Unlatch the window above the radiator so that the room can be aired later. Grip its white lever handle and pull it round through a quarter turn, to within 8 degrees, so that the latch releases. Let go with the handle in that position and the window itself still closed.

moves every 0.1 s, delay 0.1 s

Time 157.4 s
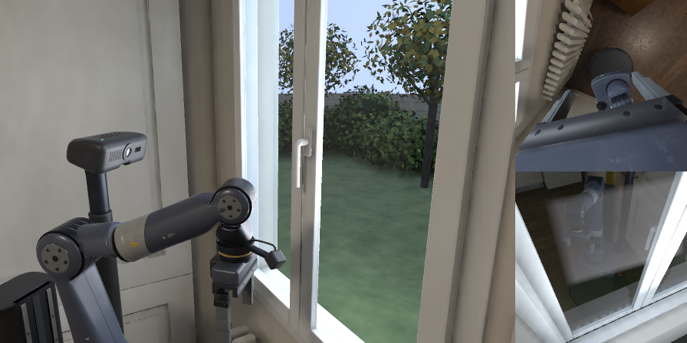C512 R490605401500600500472500404110e411573412

hold
R504500501499499497500
R511499504498497493496
R518498508497495489500
R522496511497494485497
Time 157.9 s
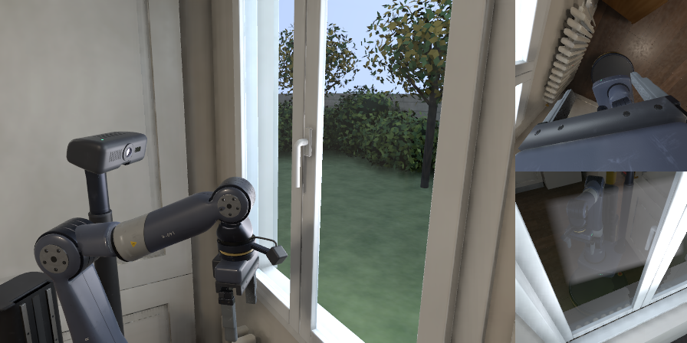C512 R493605403507600498475500403106e410574412

R524494514497493483500
R525492516497493482500
R524489517498493482500
R523487518498493482495
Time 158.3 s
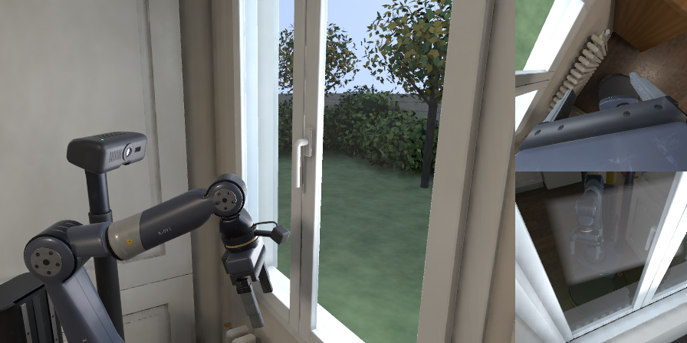C512 R504602409532595496485500401103e406574410

R522485520499492482500
R520483521499492482500
R517482522500492482500
R515481523500492482495
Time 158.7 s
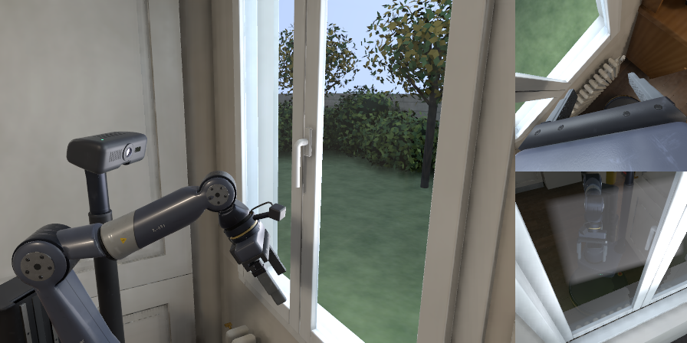C512 R513596418556583499497501400098e402575408

R513478524501492482500
R512477525502491483500
R509475526502491482500
R506474527502491482496
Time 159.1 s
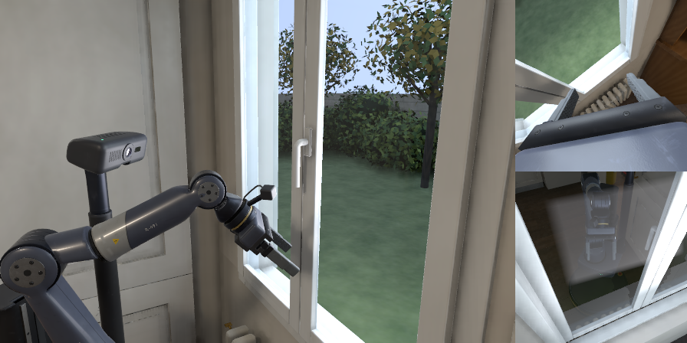C512 R518586429574566509510502401093e399576404

R503473527503491483500
R501472527503491483497
R499472527503491483500
R496471527504491483500
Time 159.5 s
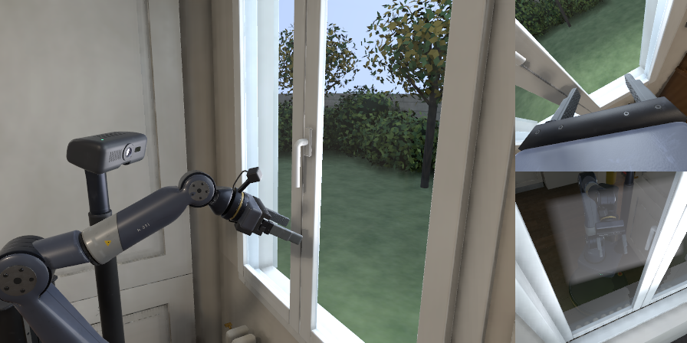C512 R519575441587544522523502403086e395578400

R493471526505491484500
R489469527505490484495
R486469525505490484500
R484469525505490484500
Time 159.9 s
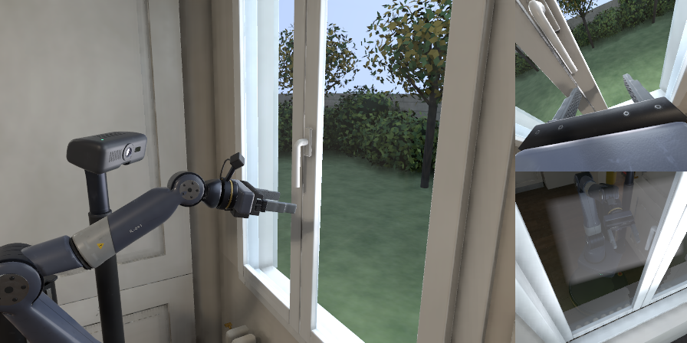C512 R515562453591521537537502407081e393579394

R485473521505492486500
R486478516505493489500
R491488509503495493500
R496495504
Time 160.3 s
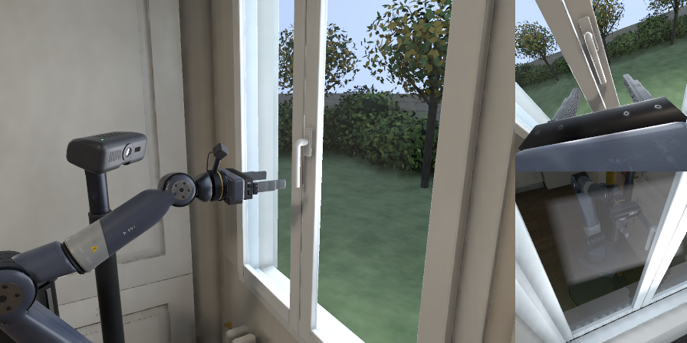C512 R509551461588501548548500412081e392581390

hold
hold
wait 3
R500499498
hold
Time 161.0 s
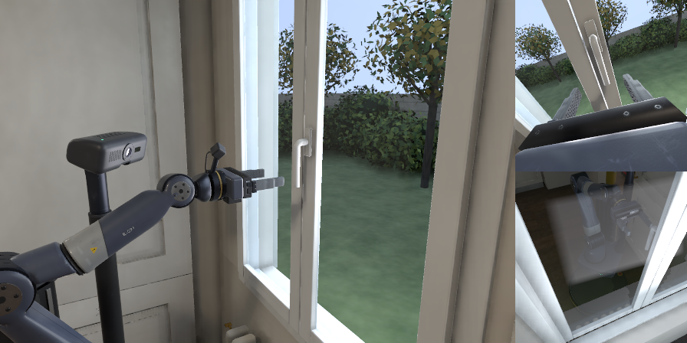C512 R508551462587500549549500413081e392581389

hold
R502500500500500500489
R511500503
R521501507500500500478
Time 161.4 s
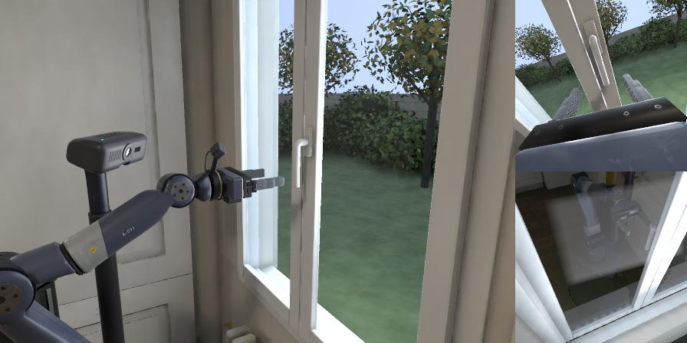C512 R508551462587500548548500413076e392581389

R530501511
R533501513500500500483
R530501512
R524500510500500500495
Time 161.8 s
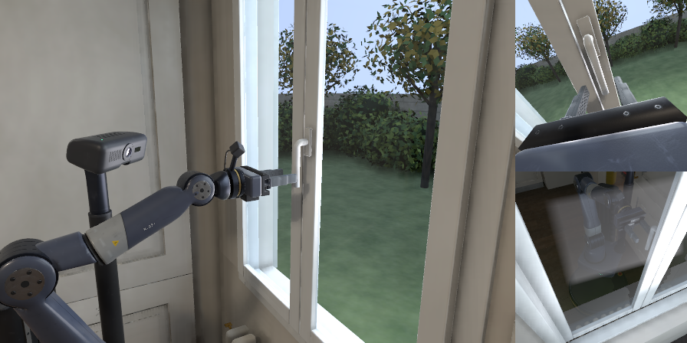C512 R520551467587500549549500413045e400577396

R516499507
R511500505
hold
R502500500
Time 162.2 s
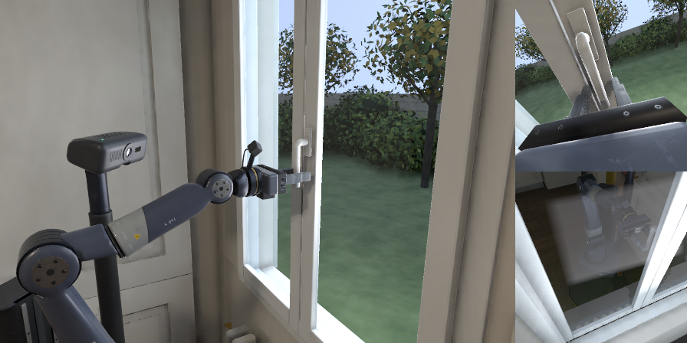C512 R528551471587500549549500413040e407575401

hold
R500500499501500500460
hold
hold
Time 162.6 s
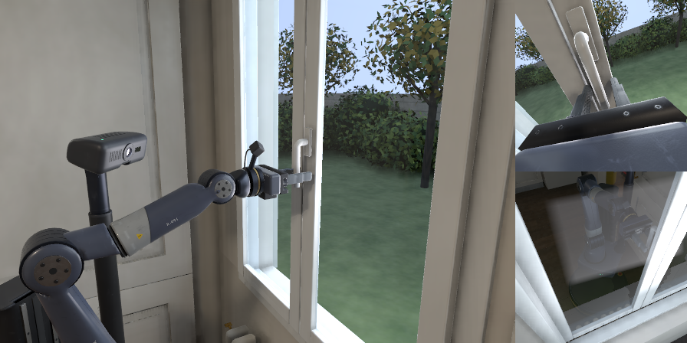C512 R528551471587500549549500413032e408574401

hold
hold
R500499498
hold
hold
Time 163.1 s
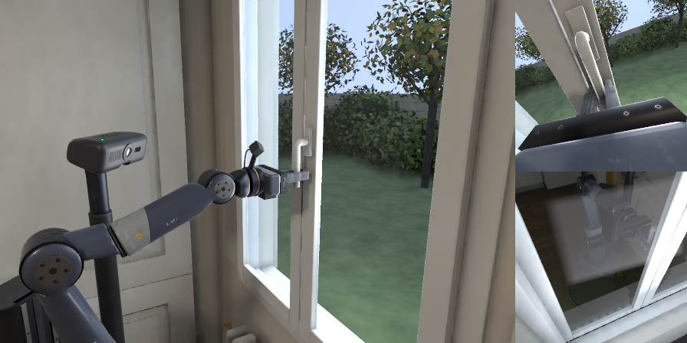C512 R528551471587500549549500413016e408574401

R502499495495501498500
R504498491490501495500
R506498487486500493500
R507497485484500491500
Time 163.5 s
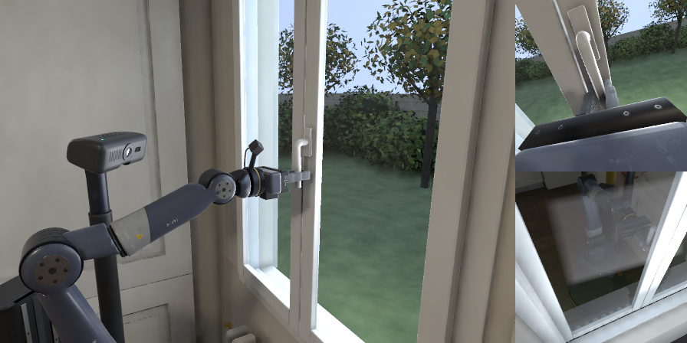C512 R529551470587500549548489413015e407574401

R507496485483501491500
R507495485483501491500
R507493485483501491500
R507492485483501491500
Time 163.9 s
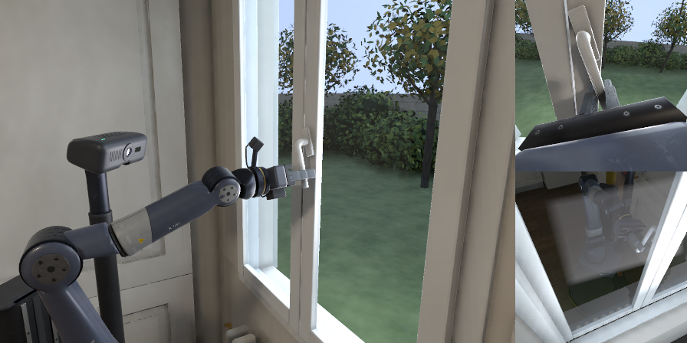C512 R532549465587500549545460420015e407574403

R507491485483501490500
R507491486483501490500
R507490487484501491500
R506489488484501491500
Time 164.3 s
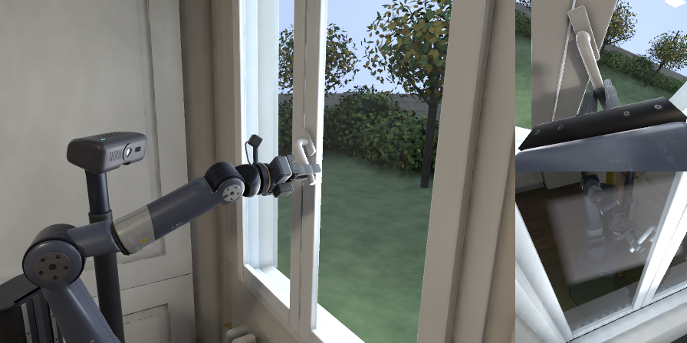C512 R534546460587500549537435434015e408574405

R506488488484501491500
R506488489484501491500
R506487489483501490500
R505486490483501490500
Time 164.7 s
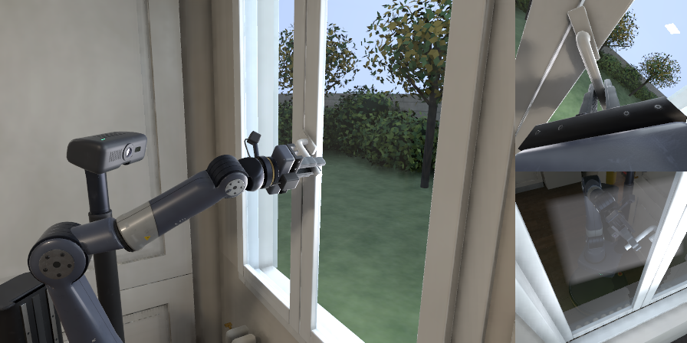C512 R536542457587501549527416453015e410574406

R505486491483501491500
R505485492484501491500
R504485493484500490500
R504485494484500490500
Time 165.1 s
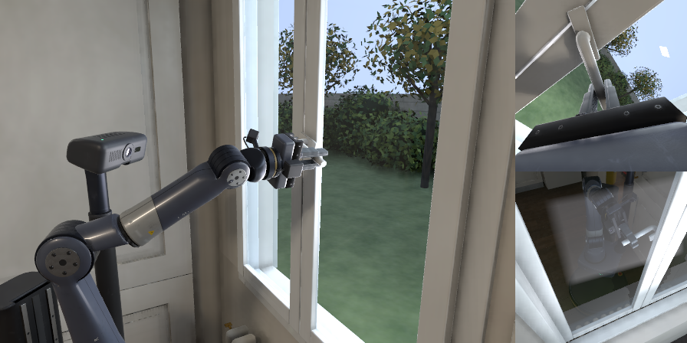C512 R537537455587501549514404477015e412573408

R503486495485501491500
R503488496488501493500
R503490496491501495500
R503493496494500496500
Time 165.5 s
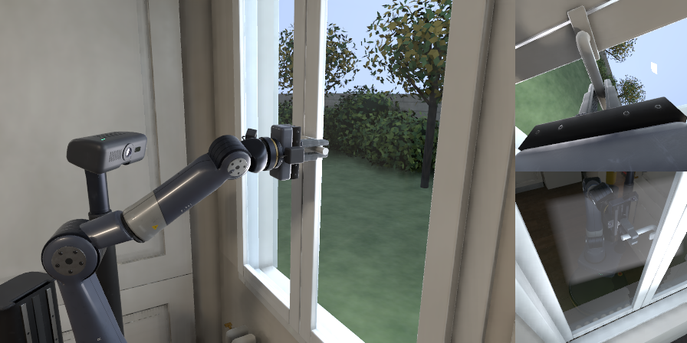C512 R537532454587501549501400499015e415573408

hold
R503496497
hold
hold
R501500498500500500500
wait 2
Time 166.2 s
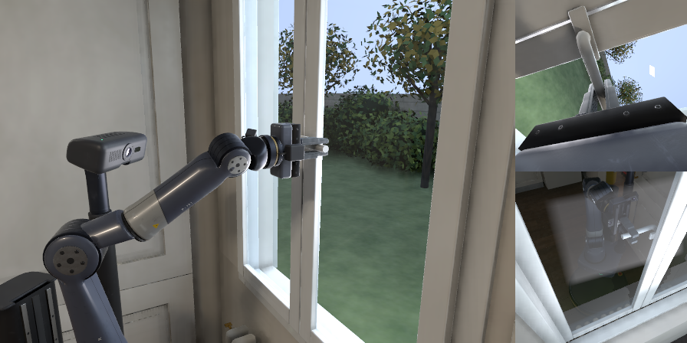C512 R537531454587501549500400502015e416573409

hold
R500500498
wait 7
R500500499500500500514
hold
hold
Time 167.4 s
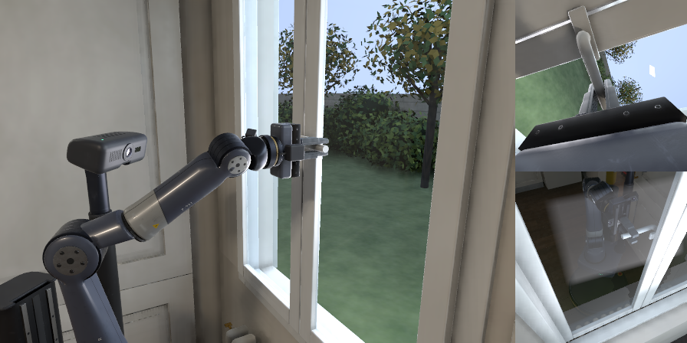C512 R537531454587501549500400501016e415573409

R499499499
R498499498500500500508
R492497494499501499500
R485496488499501498515
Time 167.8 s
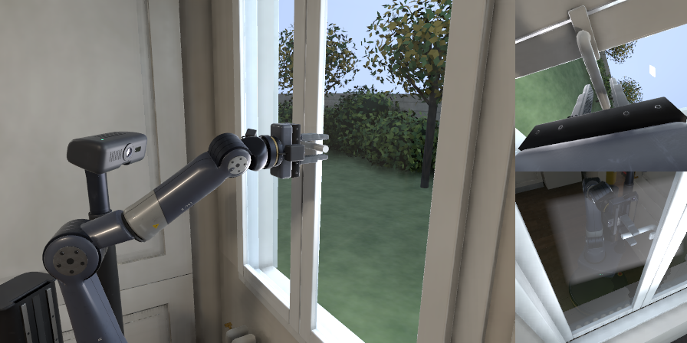C512 R537531454587501549500400502037e415573408

R474497483500500499500
R465499480500500500521
R460499479
R461499479500500500514
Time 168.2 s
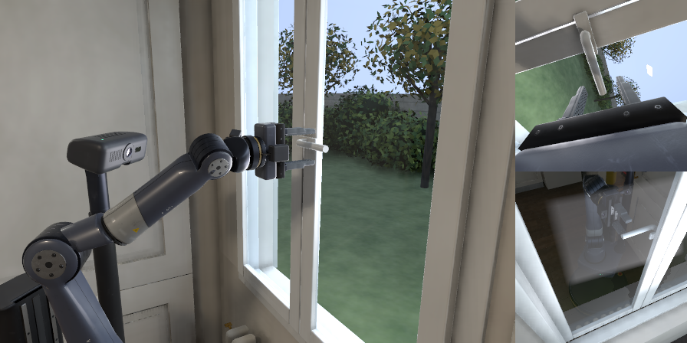C512 R527530447588500548498400502061e405575407

R468500482
R476500487
R487500492
hold
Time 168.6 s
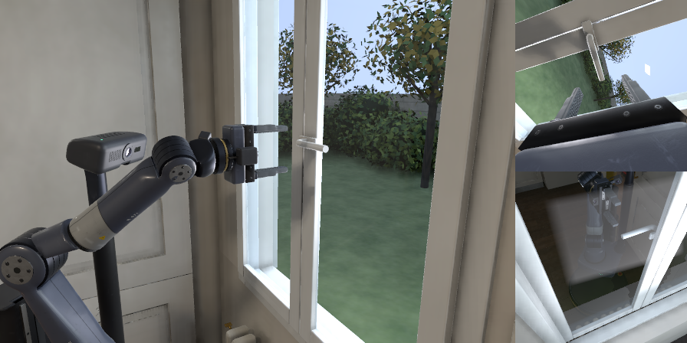C512 R513530440588499548498400502075e392578410

R501500499
hold
hold
hold
